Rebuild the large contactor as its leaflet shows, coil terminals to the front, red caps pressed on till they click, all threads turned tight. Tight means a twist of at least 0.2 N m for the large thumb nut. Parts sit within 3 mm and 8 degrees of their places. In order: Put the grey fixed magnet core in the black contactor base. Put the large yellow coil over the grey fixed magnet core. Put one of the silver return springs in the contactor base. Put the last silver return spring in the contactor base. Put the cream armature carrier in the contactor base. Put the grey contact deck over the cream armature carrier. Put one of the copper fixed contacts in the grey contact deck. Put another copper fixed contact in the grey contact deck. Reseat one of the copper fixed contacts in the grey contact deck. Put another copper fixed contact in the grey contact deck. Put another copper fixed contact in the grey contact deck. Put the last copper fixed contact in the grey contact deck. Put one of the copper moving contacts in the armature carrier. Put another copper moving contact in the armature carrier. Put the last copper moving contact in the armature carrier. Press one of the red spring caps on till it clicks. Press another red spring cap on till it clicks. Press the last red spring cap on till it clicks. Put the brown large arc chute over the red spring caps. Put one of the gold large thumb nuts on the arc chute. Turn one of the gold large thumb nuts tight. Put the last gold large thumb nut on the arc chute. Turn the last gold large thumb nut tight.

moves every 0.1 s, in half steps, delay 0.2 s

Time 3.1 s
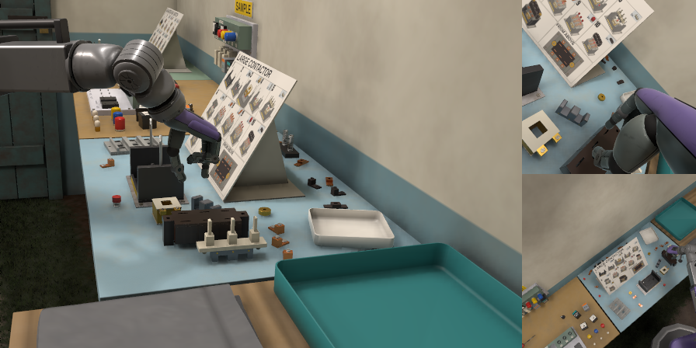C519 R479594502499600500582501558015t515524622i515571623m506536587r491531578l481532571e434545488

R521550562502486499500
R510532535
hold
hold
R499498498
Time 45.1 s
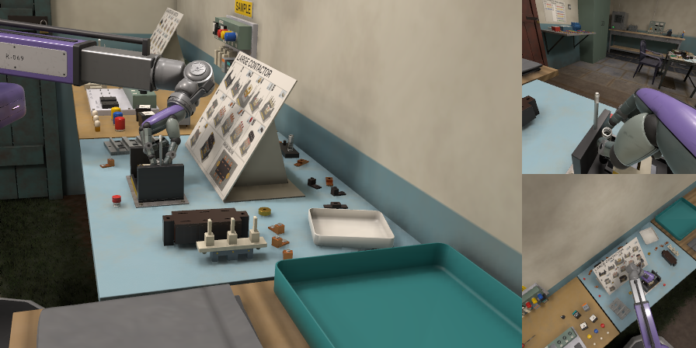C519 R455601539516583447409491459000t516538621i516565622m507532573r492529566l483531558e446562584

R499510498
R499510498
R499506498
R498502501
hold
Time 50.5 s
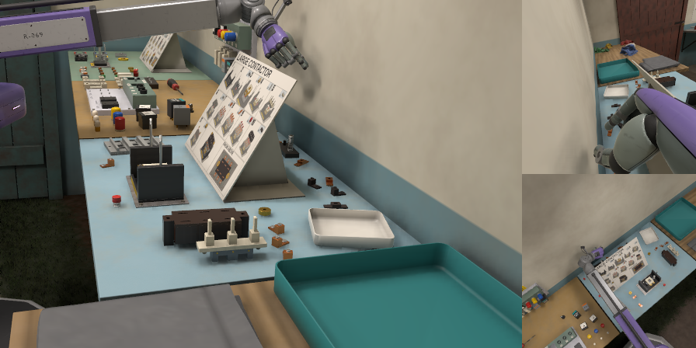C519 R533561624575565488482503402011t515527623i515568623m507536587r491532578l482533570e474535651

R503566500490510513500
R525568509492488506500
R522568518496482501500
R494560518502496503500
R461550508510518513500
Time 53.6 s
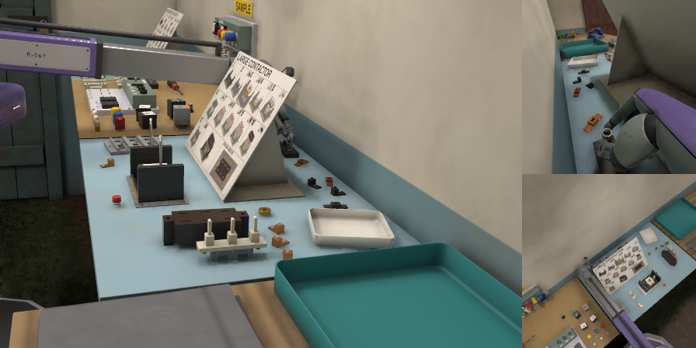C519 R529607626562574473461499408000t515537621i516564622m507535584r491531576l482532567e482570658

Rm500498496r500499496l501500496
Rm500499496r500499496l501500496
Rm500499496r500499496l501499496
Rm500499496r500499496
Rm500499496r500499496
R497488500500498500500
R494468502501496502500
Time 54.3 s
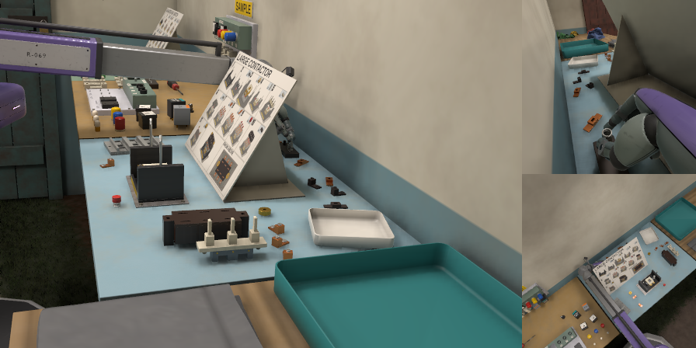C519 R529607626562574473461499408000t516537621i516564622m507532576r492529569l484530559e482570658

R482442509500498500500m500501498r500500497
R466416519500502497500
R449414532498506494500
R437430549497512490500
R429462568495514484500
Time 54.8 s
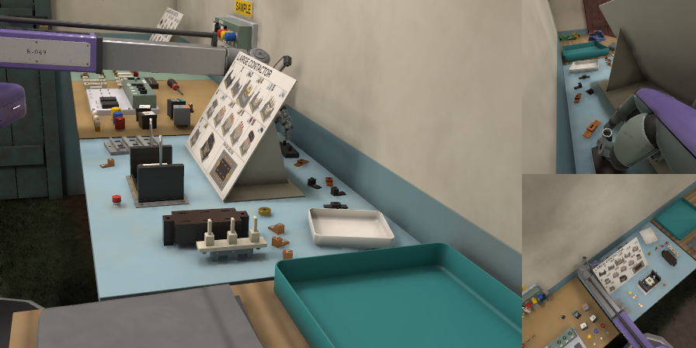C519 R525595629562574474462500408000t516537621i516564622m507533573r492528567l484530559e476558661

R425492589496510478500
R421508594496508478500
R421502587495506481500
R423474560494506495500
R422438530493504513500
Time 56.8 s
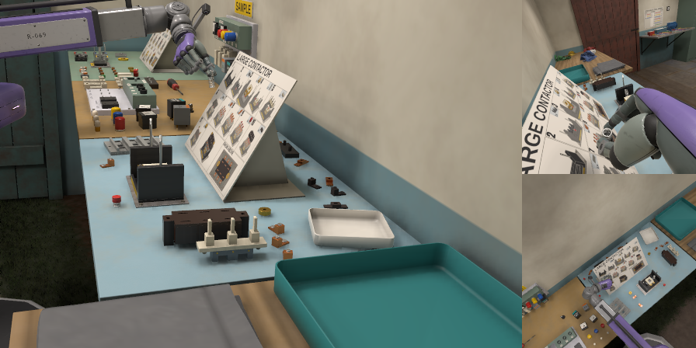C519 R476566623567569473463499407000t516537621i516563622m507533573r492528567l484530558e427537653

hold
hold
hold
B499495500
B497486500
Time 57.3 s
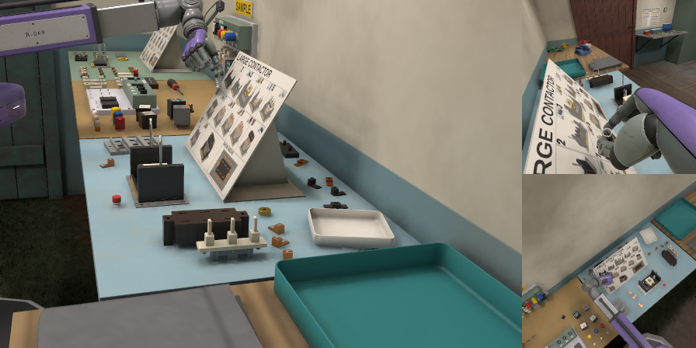C519 R479565621562574474461499408000t516537621i516563622m507533573r492528567l484530558e433534651

B495475500
B494466500
B492457499
B490449499
Ri500497500r500501498 B489443499
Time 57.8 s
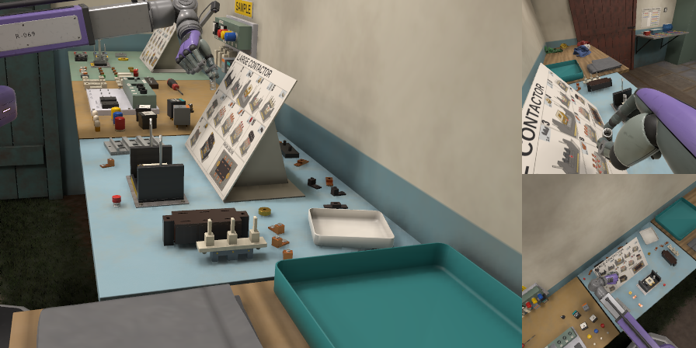C519 R475565607562574473461499408000t516537621i516563622m507533573r492528567l484530558e429534636

B489438499
B488435499
Rt500506498i500494499 B487433500
Rt500507498i501493499r499500498 B487433500
Rt500508498 B488434499
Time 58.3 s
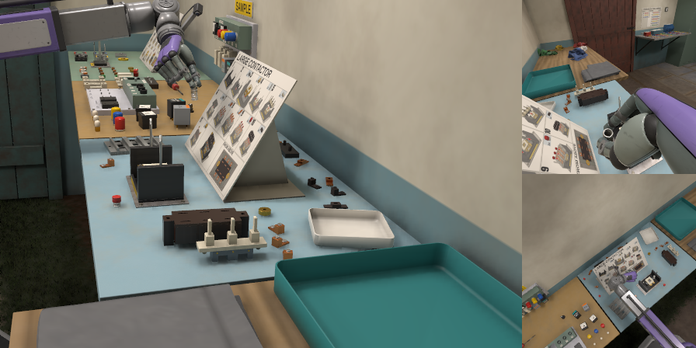C519 R466565573562574473461499408000t515537621i516563622m507533573r492529567l484530558e421534604

Rt501508498 B488439499
B489443499
B490449499
B492457500
B494466500
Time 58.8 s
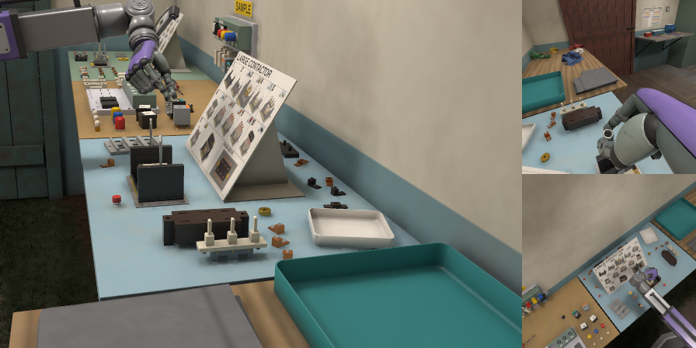C519 R457565541562574473460500408000t515537622i516562622m507533573r492529567l483530558e412534572

B496476499
B497485500
hold
hold
hold
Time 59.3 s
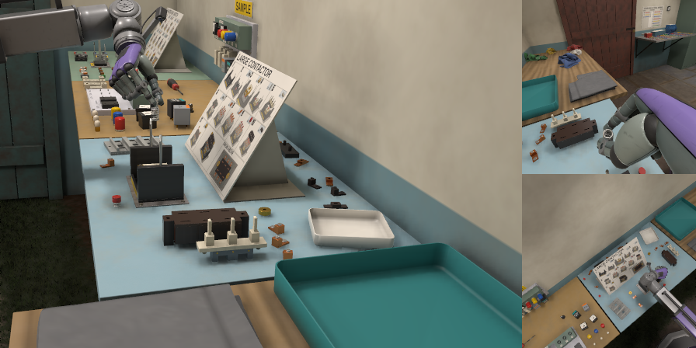C519 R454565530562574473461500408000t515538622i516562622m507533573r492529567l483530558e409534561

hold
Rt502509497
hold
hold
R505498504500486500500
R513500513500468500500
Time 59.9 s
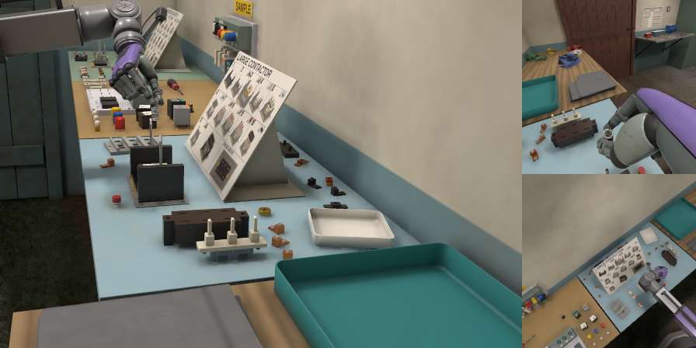C519 R454565530562574473460499408000t515538622i516562622m507533573r492529567l483530558e409534561

R519502521500448500500
R522502528500436500500
R522502531500426500500
R520502532500420500500
R516504530500418500500
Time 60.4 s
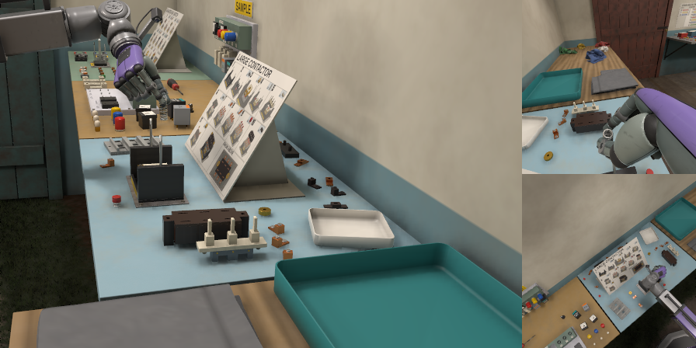C519 R459566536566575496496499400000t515538622i516562622m507533573r492529567l483530558e400535555

R511502530500418500500
R505502529500416500500
R499500528502416499500
R494500528502418499500
R490500526502418499500
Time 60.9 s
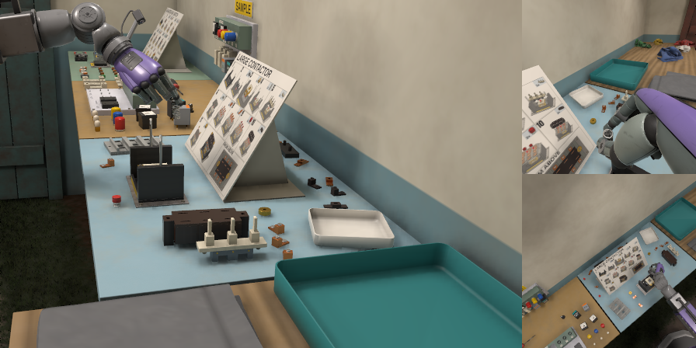C519 R462567545555576535554499416000t515538622i516562622m507533573r492529567l483530558e393536543

R485500527500418497500
R480500526500418497500
R474502525502418499500
R470500526502416499500
R467498526502420499500
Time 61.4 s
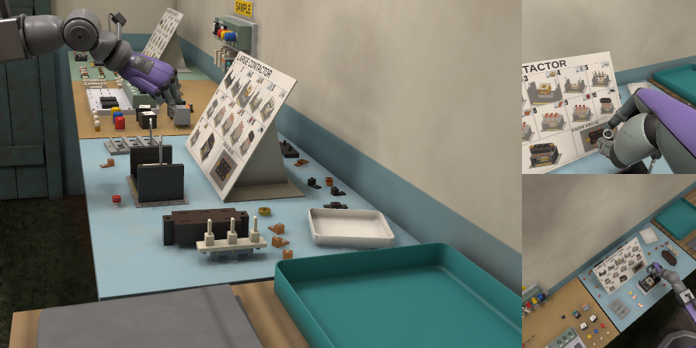C519 R457569554517577562597498476000t515538622i516562622m507533573r492529567l483530558e398537523

R463498524502428499500
R465502520502440499500
R470512513502454499500
R484542505500474500500
R493572501
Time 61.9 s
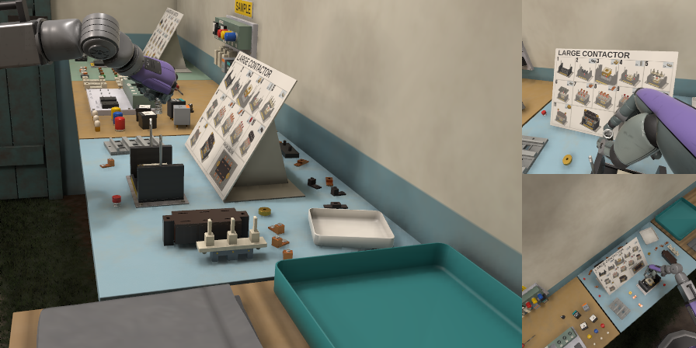C519 R448570561480577561594497534000t515538622i516562622m507533573r492529567l483530558e409538517

R499596498
R499606498
R500592497
R499568498
R498536497
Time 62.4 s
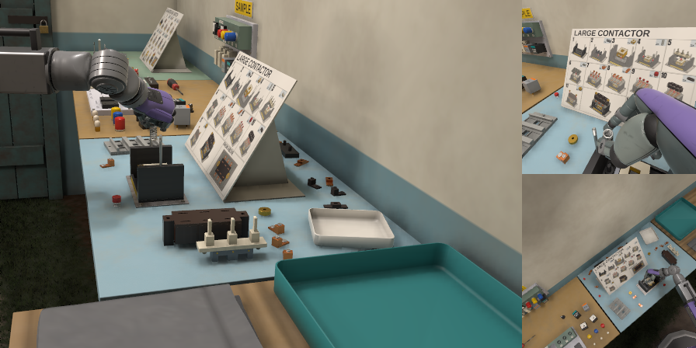C519 R447591561475576560591498541000t515538622i516562622m507533573r492529567l483530558e410557517

hold
hold
hold
hold
hold
R496502501498500494500
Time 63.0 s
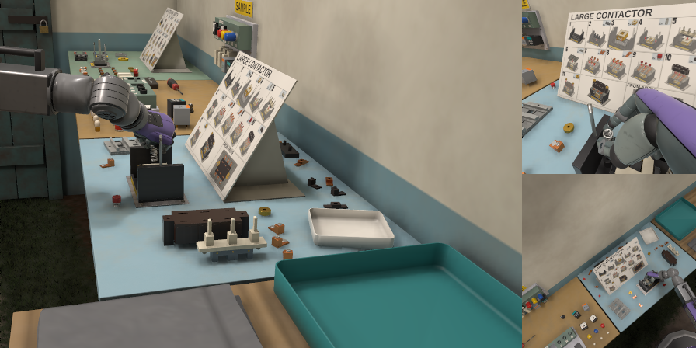C519 R447597561475577559591498541000t515538622i516562622m507533573r492529567l483530558e410560517

R494504502494500489500
R494506502495500491500
R497508500
R497510500
R497510500
R499498498
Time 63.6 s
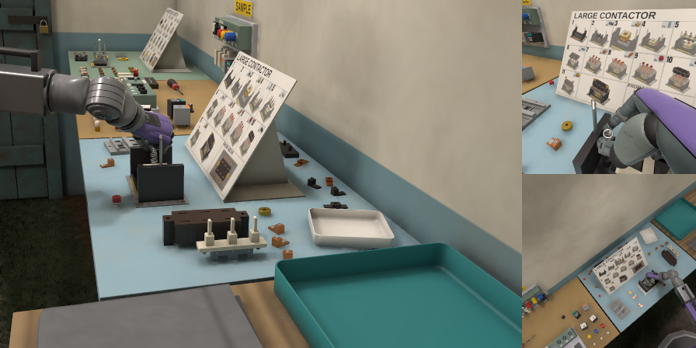C519 R446599561479579557591494541000t515538622i516562622m507533573r492529567l483530558e408561518

hold
hold
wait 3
R498496497
R498492497
R498490497
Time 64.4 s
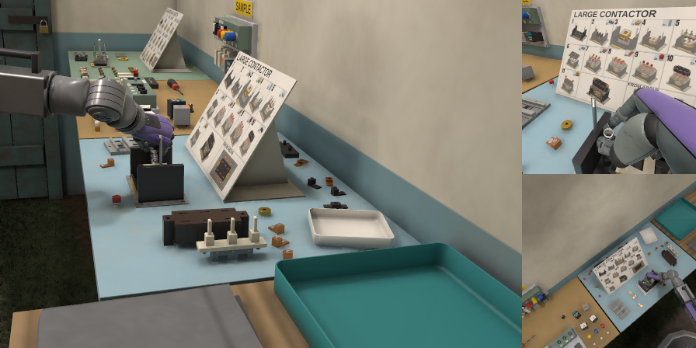C519 R446600562479579557591494541000t516538622i516562622m507533573r492529567l483530558e408562518

R497492500
hold
hold
hold
R498498497502500496500
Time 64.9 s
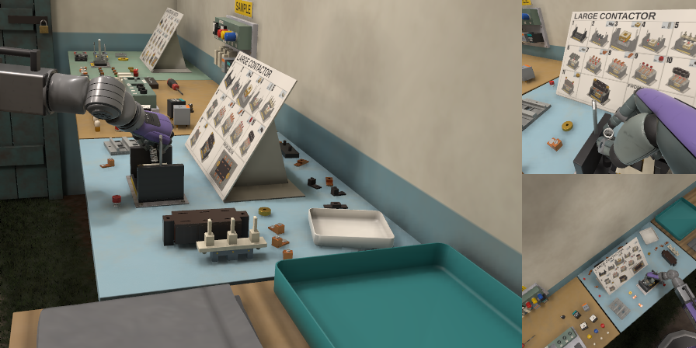C519 R446598562479579557591494541000t516538622i516562622m507533573r492529567l483530558e408561518

R496498495503502490500
R494500495503502490500
R495504496
R499508498
R500508497
R499508498
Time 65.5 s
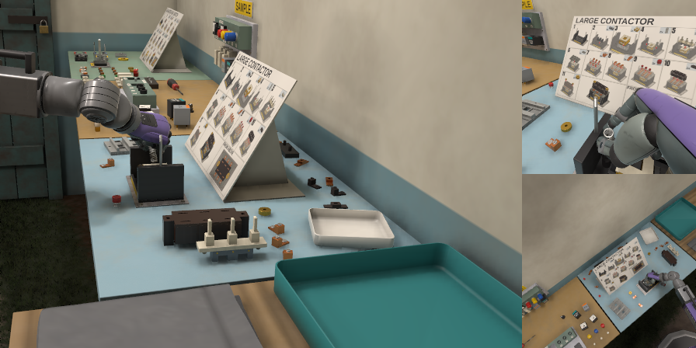C519 R446599561484579559591489540000t516538622i516562622m507533573r492529567l483530558e405563517

R499508498
R499496498
R499492498t499506499i500494499
Ri501495499
Rt499504500
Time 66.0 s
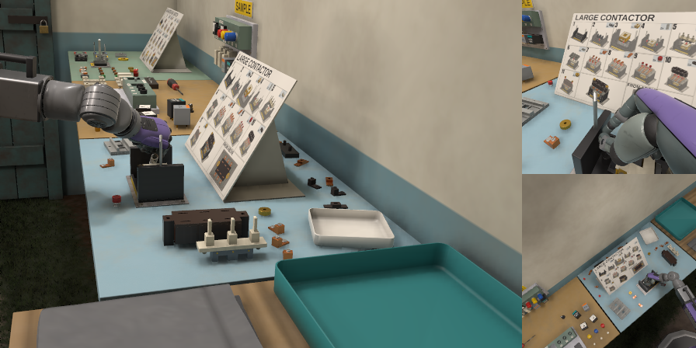C519 R446600561484579559591489540000t517545620i517558621m507533573r492529567l483530558e405563517

Rt500506499i501495499
Ri501494498
R499496498t500507498l500501501
R499486498t499504499i500497499m500499501r500501499l500501502
R499472498t499503499m500500502r500501500l500500502
R497462500t499498500i499500500m500501503r500500503l501500504
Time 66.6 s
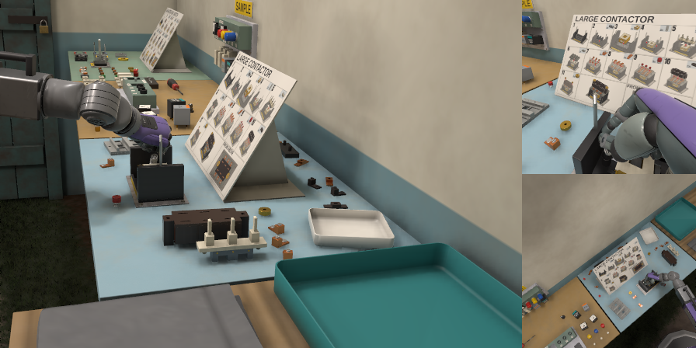C519 R446599561484579559591489540000t516545621i517557621m507534573r492529566l483531559e405563517

R497458500t499495500i500501500m500500508r500500506l500500504
R497456500t499489500i499505501m500501508r500501504l500501509
R499460498t500486500i499509501m500501506r500501503l499501506
R499476498502500499500t500487500i499510501m500501503r500501503l500501505
Ri499506501m500502506r499501503
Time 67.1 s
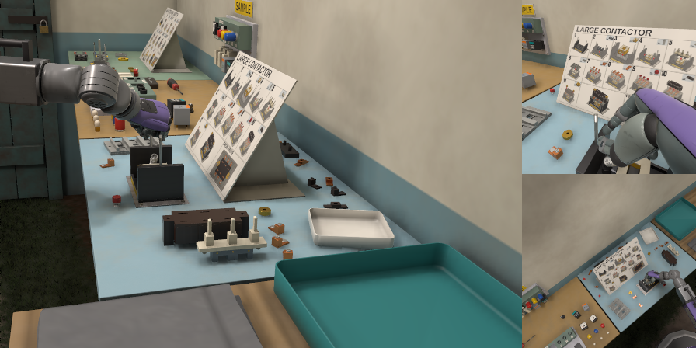C519 R446591561484579559591489540000t515537622i516560622m507534580r492530573l482531565e405556517

Rm500501505r499501503l500501502
Rr500500502l500501502
Rr500500502l500501502
R499494493493502501500
R502490483482506499500
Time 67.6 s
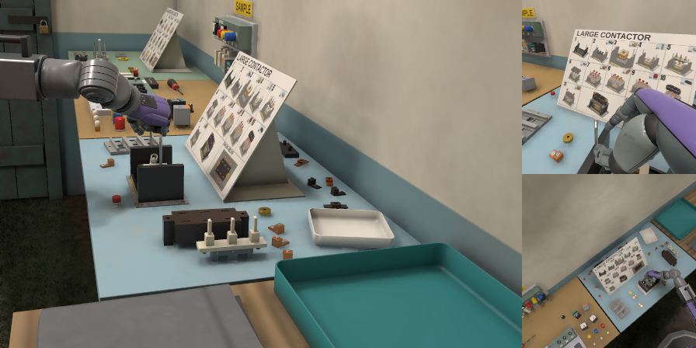C519 R446589561484579559591488540010t515527622i515568623m507536586r491531577l482532569e405554517

R506484472470510498500
R509480465460512498500
R509480465458512498500
R509486470463512498500
R506506478473508498500
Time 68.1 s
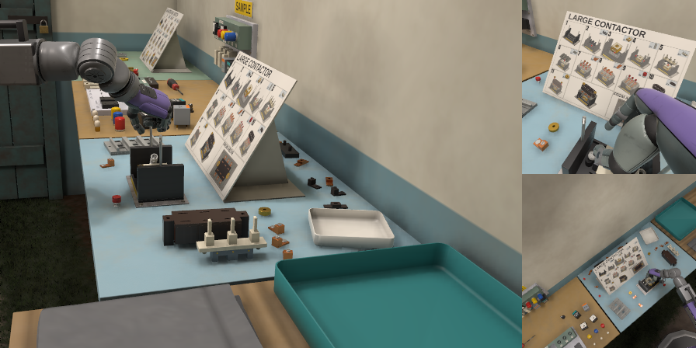C519 R448586554489592538594497535010t515527622i515568623m507536586r491531578l482532570e404544520

R501532489
R499548496494502499500
R499550498
R499534498500500500500
hold
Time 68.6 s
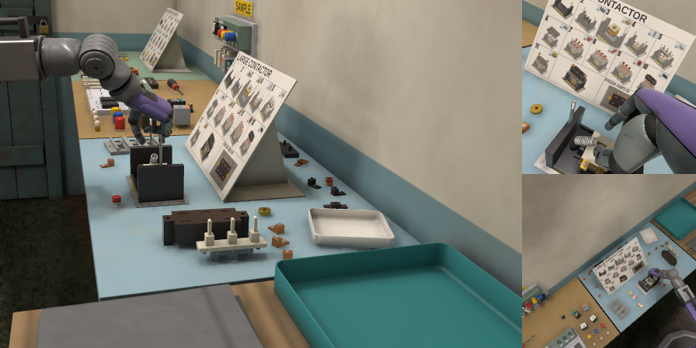C519 R449594551491596527595500531010t515527622i515568623m507536586r491531578l482533570e403548523

hold
R499498498
hold
R498500501
R499508511
R499516518
R501518517
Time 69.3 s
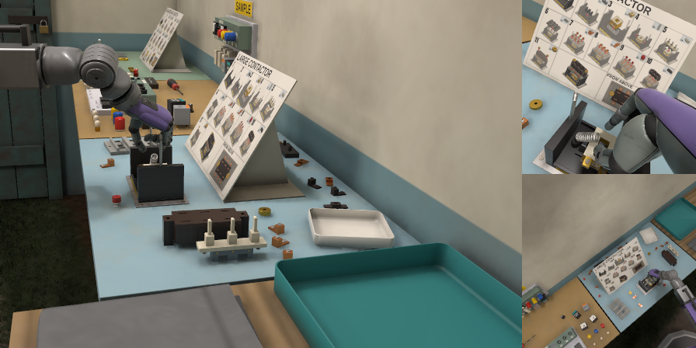C519 R449597552491596527595500531010t515527622i515568623m507536586r491531578l482533570e403550524

R500516510
R498518504
R497520500t500501501i501497500
R499514498t500504500i501494499
Rt500505500
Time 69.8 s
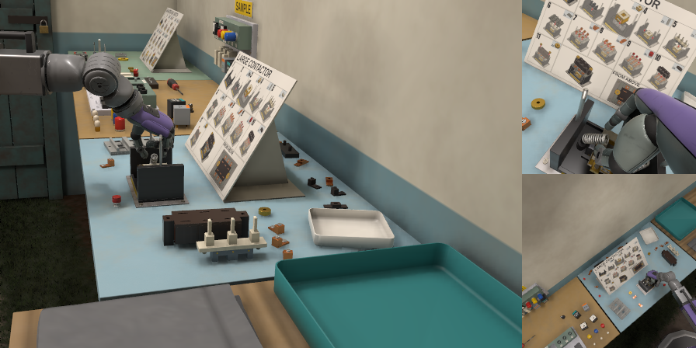C519 R449602555491596527595500531010t515527622i515567623m507536586r491531578l482533570e404554526

Rt499505500
Rt500504500i500501500
Rt500504500i500503501
Rt500505500i499503501
Ri500501500
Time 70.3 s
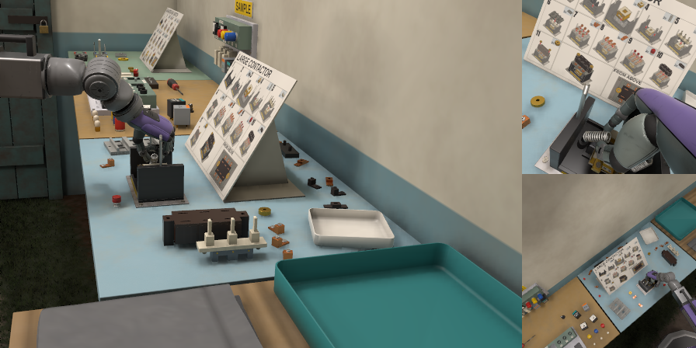C519 R449603555491596527595500531002t515533622i516563622m507536586r491531578l482533570e404555526

Rt500504500i500498500
Rt500502500
Rt500502499i500501500
Rt501507497i501496499m500499497r500499497l501499498
Ri501495499m500498496r500499496l502499496
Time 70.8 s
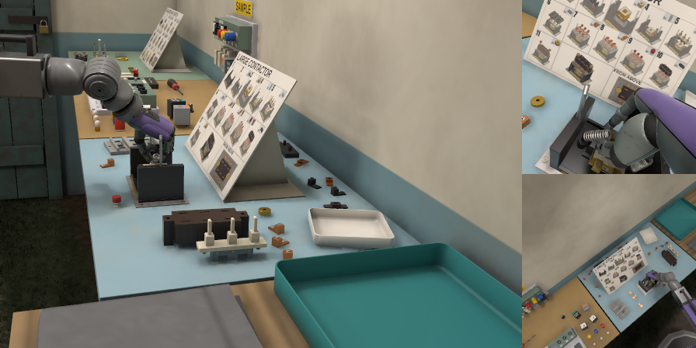C519 R449602555491596527595500531000t515537622i516565623m507536586r491531578l482533570e404555526

Rt501507498i501492499m500498496r500499496
Rt500506498m500498496r500499496l502499496
Rm500498496r500499496l501499496
Ri500494499m500499496r500499496l501499496
Rt501508498m500499496r500499496l501500497
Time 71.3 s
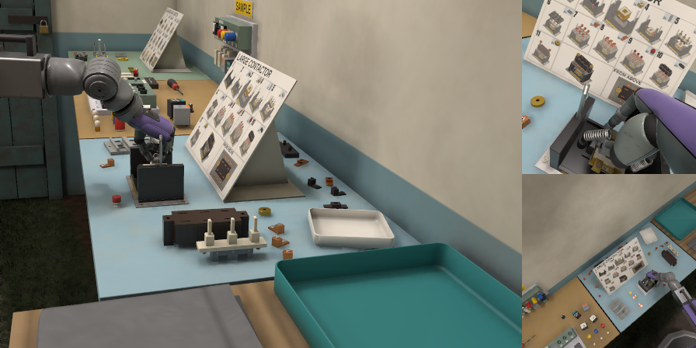C519 R449602555491596527595500531000t515538622i516564623m507534582r492530574l483531565e404555526

R497496500499500498500m500499496r500499496l501500498
R497494502496500498500m500499496r500499496l500500498
R495492506495500496500
R496492508493500498500t501508497m500500497r500500497l500501499
R496492508493500498500
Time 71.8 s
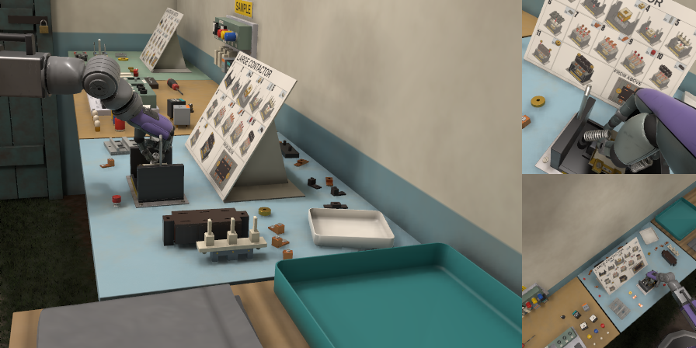C519 R449602555492596525595500531000t515537622i516564622m507532576r492528568l483530560e403554527

R496494508493500498500
R495494509493500498500m500500498r500501498
R495494509493500498500
R495494509493500498500
R495494509493500498500r500500497
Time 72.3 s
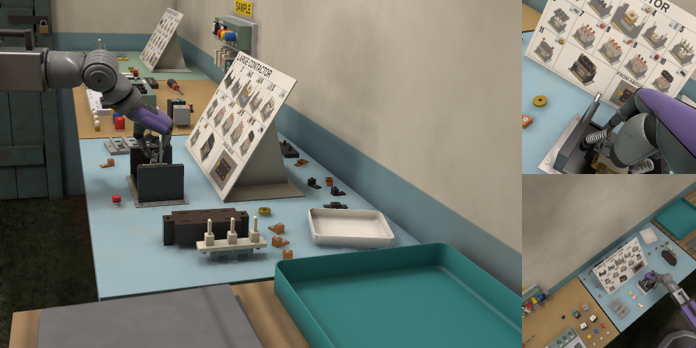C519 R448601558493598519595500531000t515538622i516564622m507533573r492529567l483531558e401552532

R496496511493500498500
R496496511495500496500
R495496509495500496500
R495496509493500498500
R495498506493500498500
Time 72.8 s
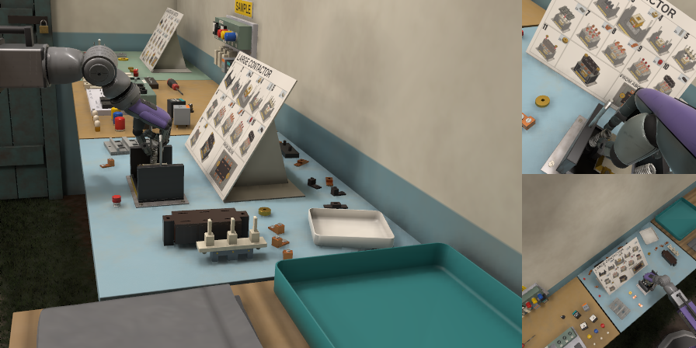C519 R447600560496599514595500531000t515537622i516564622m507533573r492529566l483531558e400551536

hold
hold
hold
R499498498502500499500
R496498498
R495502496502500499500
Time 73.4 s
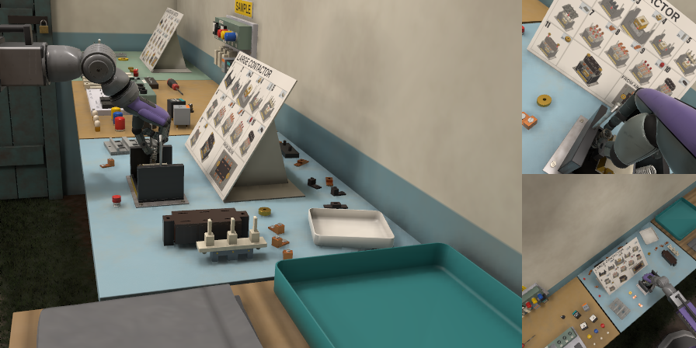C519 R447600561497599511595500531000t515537622i516564622m507533573r492529566l483531558e399551538

R496506495
R498510497
R499510498
R499510498
R499510498
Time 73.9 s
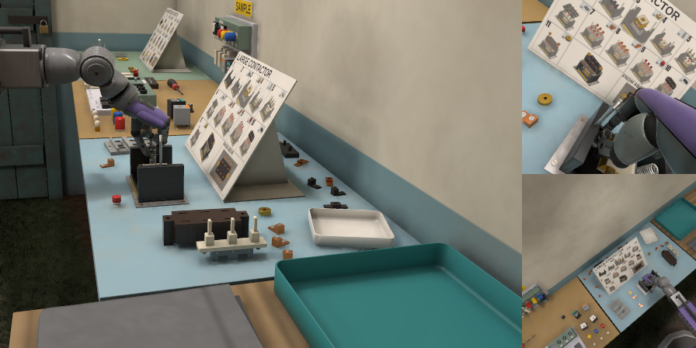C519 R446602561497599512595499531000t515537622i516564622m507533573r492529566l483531558e398553537

hold
R499502498
R499498498
hold
hold
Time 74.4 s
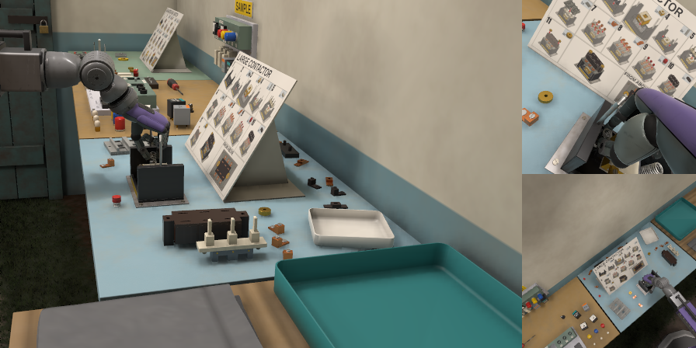C519 R446603561497599512595499531000t515538622i516564622m507533573r492529566l483531558e398554538

R499498498
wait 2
Rt501504499i500497500r500500499
Rt500501500i500499500r500500499l500500501
Rt500499500i500501500r499500500l500500499
Rr499500500l501500500
Rt500499499i500501500r500500499l501500500
